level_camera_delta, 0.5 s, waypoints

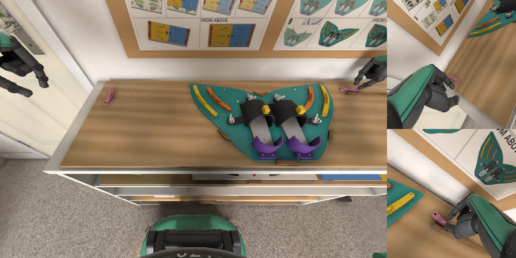R 618 337 436, 0 100 2, 5 -2 100, 2, tips 15 35 125, 16 59 126, 6 44 74, -10 40 66, -21 39 59. L -344 198 249, -1 100 0, -52 -1 -85, 8, tips 15 -30 124, 16 -63 126, 7 -44 74, -10 -40 66, -21 -39 60. Base. Head 0 43. Camera 384, 0 82 57, 100 0 0

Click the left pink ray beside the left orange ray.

R500512500500500500499t500500500i500500500m500500501r500500500l500500500 L500500500500500500499t500500500i500500500m500500498r500500500l500500499 B500500500 E500499
